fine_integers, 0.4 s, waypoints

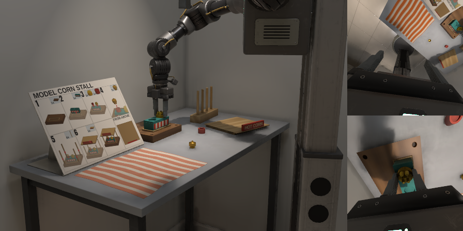R 477 -411 90, 0 0 -100, -91 42 0, 37. L 311 57 545, 0 0 -100, 0 -100 0, 110. Base. Camera 144 1375 519, 15 -96 -23, -99 -15 0
47717,-41124,8964,16856,-26468,-27,3735,31111,5715,54524,-31414,-14,-14,11000,0,0,0

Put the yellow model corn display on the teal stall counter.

47751,-41130,8860,16897,-26520,4,5134,31171,5709,54490,-31413,-12,-10,11000,1,0,-7
